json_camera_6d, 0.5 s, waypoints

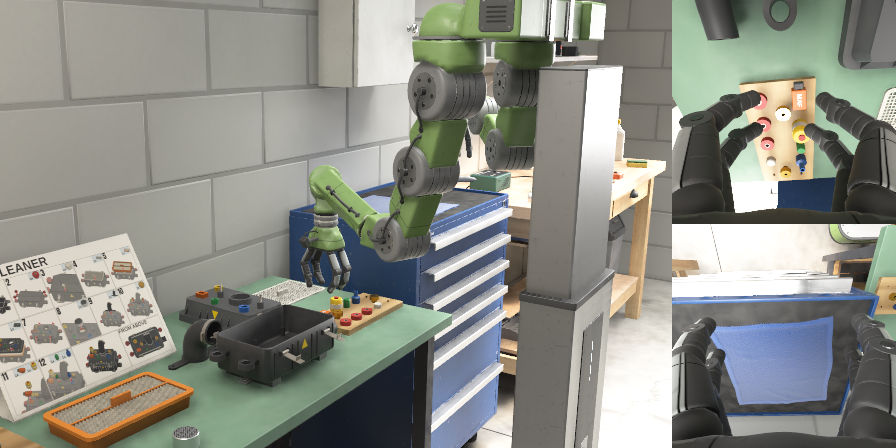R 352 -204 2306, 0 97 22, -56 18 -81, 126, tips 18 -74 147, 18 74 147, -18 74 147, -18 -74 147. L -25 148 1917, 0 97 23, -76 -15 64, 53, tips 18 38 147, 18 -31 147, -18 -31 147, -18 31 147. Base. Camera 1480, 1 -97 -23
{"right": {"position": [0.352, -0.204, 2.306], "rotation": [0.828, 0.129, -0.546, -0.561, 0.183, -0.807], "gripper": 0.126, "thumb": [0.018, -0.074, 0.147], "index": [0.018, 0.074, 0.147], "middle": [-0.018, 0.074, 0.147], "ring": [-0.018, -0.074, 0.147]}, "left": {"position": [-0.025, 0.148, 1.917], "rotation": [-0.654, 0.172, -0.737, -0.757, -0.153, 0.636], "gripper": 0.053, "thumb": [0.018, 0.038, 0.147], "index": [0.018, -0.031, 0.147], "middle": [-0.018, -0.031, 0.147], "ring": [-0.018, 0.031, 0.147]}, "base": [0.000, 0.000, 0.000]}

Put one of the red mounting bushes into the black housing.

{"right": {"position": [0.352, -0.204, 2.306], "rotation": [0.828, 0.129, -0.546, -0.561, 0.184, -0.807], "gripper": 0.126, "thumb": [0.018, -0.074, 0.147], "index": [0.018, 0.074, 0.147], "middle": [-0.018, 0.074, 0.147], "ring": [-0.018, -0.074, 0.147]}, "left": {"position": [0.019, 0.193, 1.901], "rotation": [-0.329, 0.216, -0.919, -0.944, -0.076, 0.320], "gripper": 0.033, "thumb": [0.018, 0.027, 0.146], "index": [0.018, -0.025, 0.146], "middle": [-0.018, -0.025, 0.146], "ring": [-0.018, 0.025, 0.146]}, "base": [-0.001, 0.001, 0.000]}
